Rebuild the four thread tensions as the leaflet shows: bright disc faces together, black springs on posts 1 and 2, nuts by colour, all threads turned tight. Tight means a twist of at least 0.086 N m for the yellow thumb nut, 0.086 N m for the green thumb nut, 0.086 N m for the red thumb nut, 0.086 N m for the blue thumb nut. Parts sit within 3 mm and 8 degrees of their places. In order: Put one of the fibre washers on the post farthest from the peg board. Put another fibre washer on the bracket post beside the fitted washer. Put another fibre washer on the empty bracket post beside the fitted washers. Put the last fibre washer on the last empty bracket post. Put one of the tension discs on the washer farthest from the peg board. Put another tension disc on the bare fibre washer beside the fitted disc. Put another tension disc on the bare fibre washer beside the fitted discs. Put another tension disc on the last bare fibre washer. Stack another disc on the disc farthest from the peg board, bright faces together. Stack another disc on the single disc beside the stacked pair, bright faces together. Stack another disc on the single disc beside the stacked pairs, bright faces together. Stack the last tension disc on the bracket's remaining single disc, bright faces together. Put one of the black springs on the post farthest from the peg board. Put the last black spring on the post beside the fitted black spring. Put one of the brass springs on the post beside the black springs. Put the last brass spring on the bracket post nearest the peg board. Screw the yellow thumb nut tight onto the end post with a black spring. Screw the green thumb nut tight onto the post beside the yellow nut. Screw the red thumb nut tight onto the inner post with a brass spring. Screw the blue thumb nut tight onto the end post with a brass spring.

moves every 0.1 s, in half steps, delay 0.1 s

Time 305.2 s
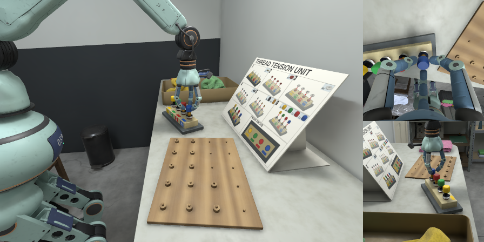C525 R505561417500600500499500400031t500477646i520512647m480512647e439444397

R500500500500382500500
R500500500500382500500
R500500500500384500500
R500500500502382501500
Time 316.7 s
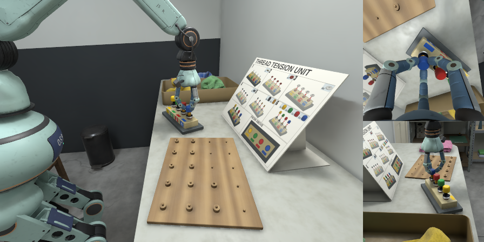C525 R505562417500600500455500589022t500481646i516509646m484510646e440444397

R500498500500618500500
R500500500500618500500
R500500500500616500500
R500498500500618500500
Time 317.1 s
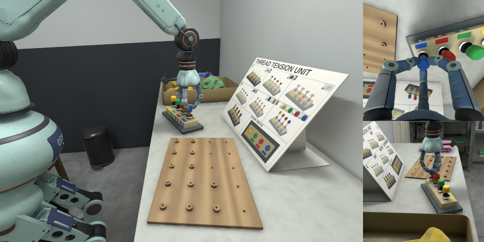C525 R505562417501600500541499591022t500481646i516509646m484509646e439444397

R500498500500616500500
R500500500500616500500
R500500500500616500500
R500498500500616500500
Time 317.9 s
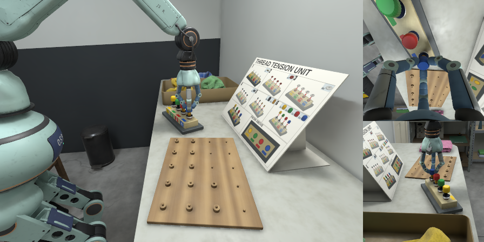C525 R505562417500600499581499441022t500481646i516509646m484509646e440445397

R500500500500618500500
R500500500500616500500
R500500500500618500500
R500500500500618500500
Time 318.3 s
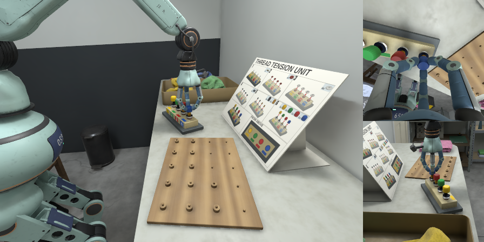C525 R505562417500600500505500400022t500481646i516509646m484509646e440445397

R500500500500618500500
R500500500500618500500
R500500500500608500500
R500500500500568500500
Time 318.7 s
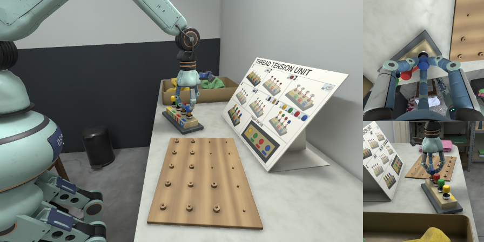C525 R505562417500600500426500433021t500481646i516509646m484509646e440445397

R500500500500524500500
Rt500510496i487494493m513493493
Rt500508497i489495495m511494495
Rt500506497i492496496m508495496
Rt500502499i497499499m503498499
Rt500499500i501500500m499500500
Rt500497500i502501500m497501500
R500500500500490500500i502501500
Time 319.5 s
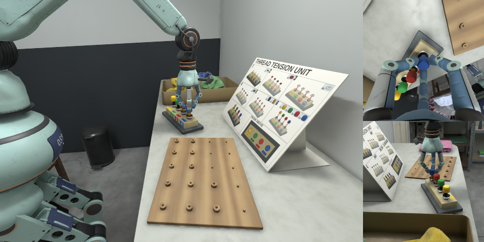C525 R505562417500600500414500449024t500480646i517510646m483510646e440445397

R500500500500450500500
R500500500500408500500i502501500m499501500
R500500500500388500500i502501500
R500500500500382500500t500499500m499501500
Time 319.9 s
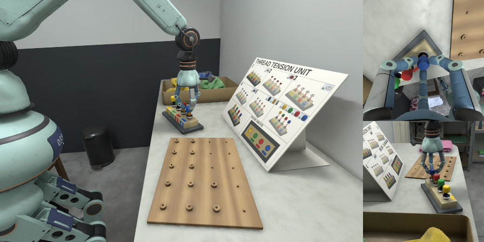C525 R505562417500600500438500422029t500477646i519511646m480511646e440445397

R500500500500384500500i501501500
R500500500500382500500
R500500500500384500500
R500500500500384500500
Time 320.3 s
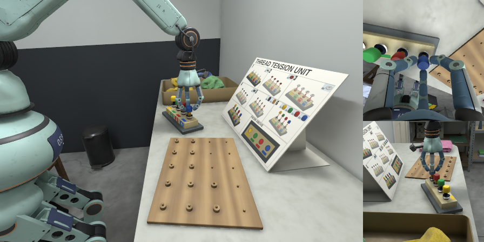C525 R505562417500600499522499402031t500477646i520512646m479511646e440445397

R500498500500382500500
R500498500502384501500
R500500500502384501500
R500500500500382500500
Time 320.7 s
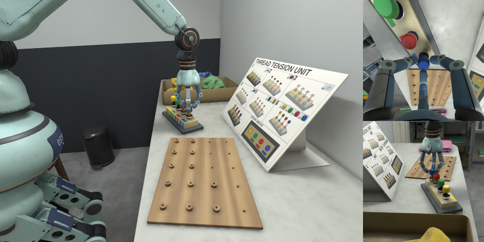C525 R505562417500600500594500465031t500477646i521512646m479511646e440444397

R500500500500382500500
R500500500500384500500
R500500500500384500500
R500500500500382500500
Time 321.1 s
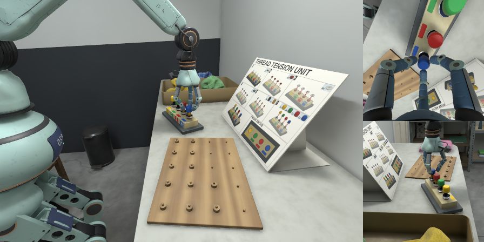C525 R505562417500600500591500541031t500477646i521512646m479511646e439444397

R500500500500382500500
R500500500500384500500
R500500500500382500500
R500500500500382500500
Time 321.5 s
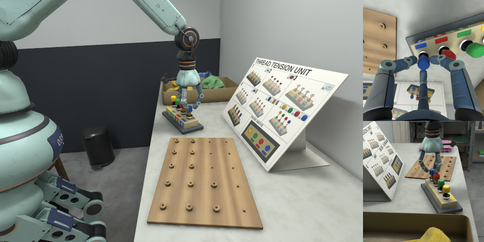C525 R505562417500600500513500599031t500477646i521512646m479511646e439444397

R500500500500384500500
R500498500500384500500
R500498500500384500500
R500500500500382500500
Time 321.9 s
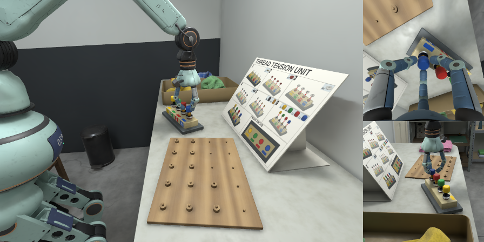C525 R505562417500600500440500580031t500477646i521512646m479511646e440444397

R500500500500384500500
R500500500500390500500
R500500500500432500500
R500500500500478500500
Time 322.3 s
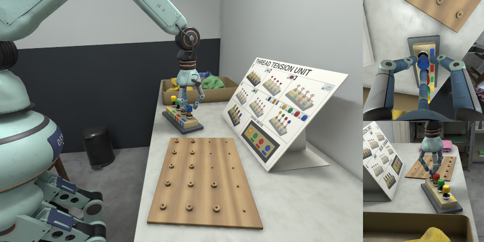C525 R505562417500600500400500505031t500477646i521512646m479511646e440444397

hold
hold
Rt500504500i496498500m504498500
hold
Ri496498500m504498500
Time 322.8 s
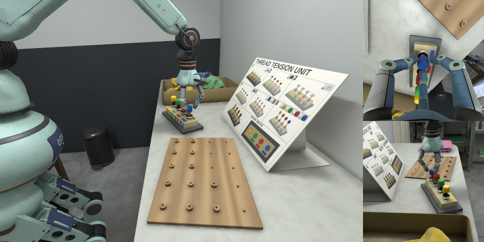C525 R505562417500600500400500495030t500477646i520512646m480511646e440444397

Ri496497500m502499500
R500500500500502500500t500499500i499499499
R500500500500510500500t500505499i494496497m507496497
R500502500500548500500t500509496i489494494m512493494
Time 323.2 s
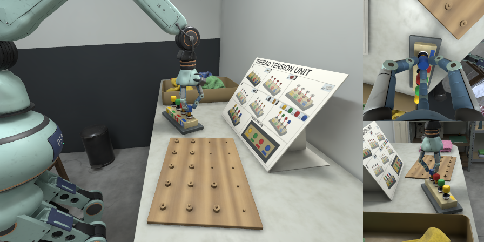C525 R505562417500600500400500496025t500479646i517510647m482510647e440444397

R500500500500588500500
R500500500500606500500t500508496i488494494m511493494
R500500500500612500500t500509496i487493493m513492493
R500500500500612500500t500511495i485492492m514491492
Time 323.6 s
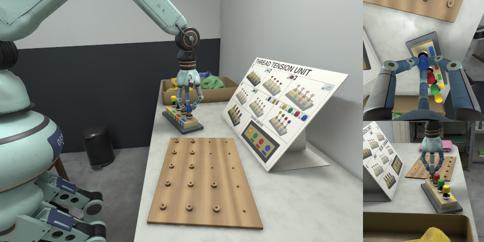C525 R505562417500600500413500550022t500481646i516509646m484510646e440444397

R500500500500614500500m515490492
R500498500500614500500
R500498500500614500500
R500500500500614500500
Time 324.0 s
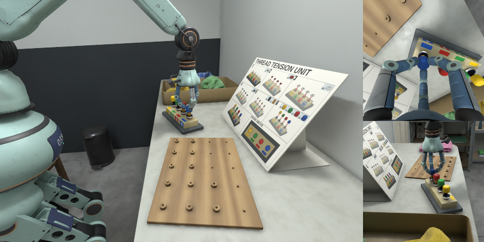C525 R505562417500600501481500598022t500481646i516509646m484510646e439444397

R500498500500612500500
R501498498499612502500
R501500498499612502500
R500498500500616500500
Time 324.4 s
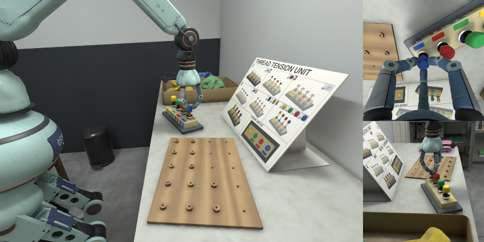C525 R505562417500600500562500579022t500481646i516509646m484510646e439444397

R498498499501612498500
R498498499500612500500
R500498500500614500500t500509496i486495494m511490494
R500498500500612500500t500511495i484495492m512488492
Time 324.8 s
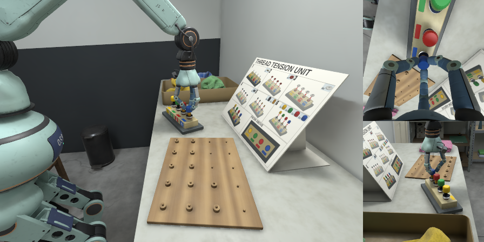C525 R505562417500600500600500493022t500481646i517508646m485511646e439444397

R500498500500612500500t500510496i485496494m509489494
R500500500500614500500t500508496i486498494m508489494
R500498500500614500500t500509496i484499493m508486493
R500498500500614500500t500511495i482500492m509484492
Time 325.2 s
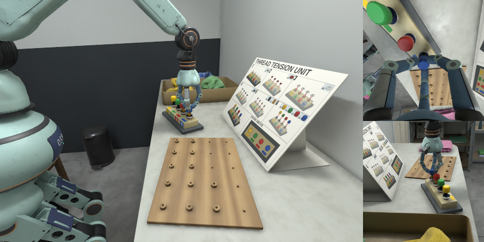C525 R505562417500600500568500427022t500481646i518505646m486512646e440445397

R500500500500612500500i480501492m509481492
R498500499500592500500i482502493m507479492
R497498501500566500500t500512495i482504494m507477491
R496498500500538500500i483507495
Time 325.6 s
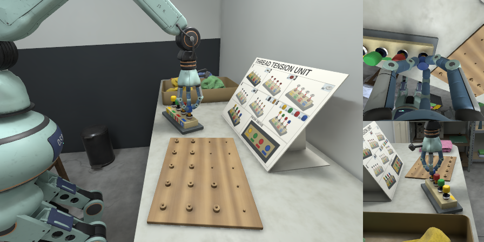C525 R505562417500600500497500400021t500481646i516502644m488515646e440445397

hold
hold
R496500502
Rt501510496i488501496m507485494
Rt500503499i495501499m502495499
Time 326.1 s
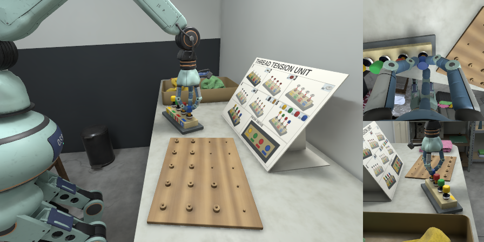C525 R505562417500600500481500402021t500481646i516504645m488515646e440444397

Rt500499500i501500500m499500500
Rt500497500i502502500m497501500
R497500501t500495500i503503500m495501500
R498492499t500491500i507509500m489502500
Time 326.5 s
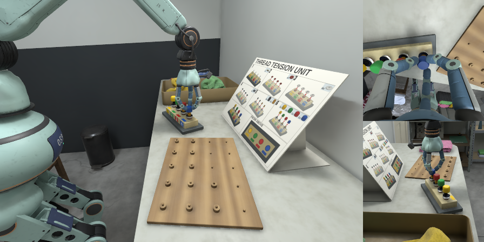C525 R505562417500600500481500402025t500479646i519504646m488517646e439444397

R498478499t500494500i508510500m489499500
R497456498i505508501m492498501
R490438496i501503501
R474424493
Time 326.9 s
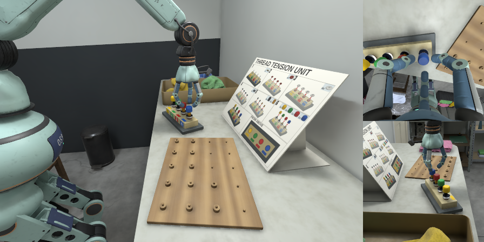C525 R504554416500600500481500402042t500472646i526514646m476516646e436439396

R458420488m499499500
R450432485
R450450483
R463470488
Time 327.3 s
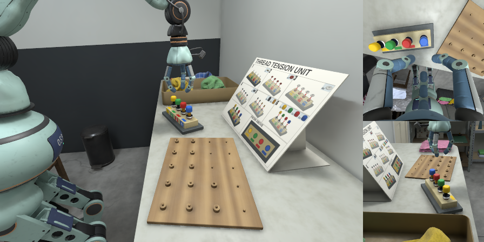C525 R496540414501600500481500402042t500472646i525514647m475515646e427429393

R478484493
R490494496
R497498498
hold
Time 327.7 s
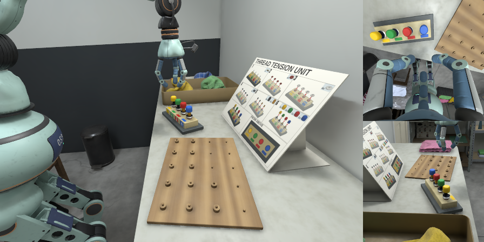C525 R491536412500600500481500402042t500472646i525514647m475515646e421424391

hold
hold
hold
hold
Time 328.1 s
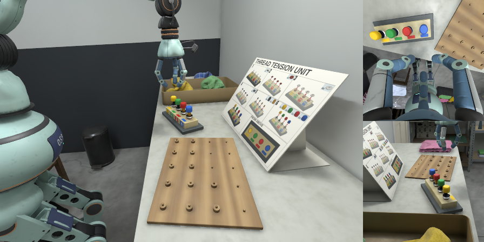C525 R491536412500600500481500402042t500472646i525514647m475515646e421424391

hold
hold
hold
hold
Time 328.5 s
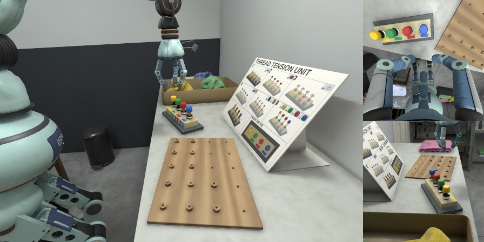C525 R491536412500600500481500402042t500472646i525514647m475515646e421424391

done
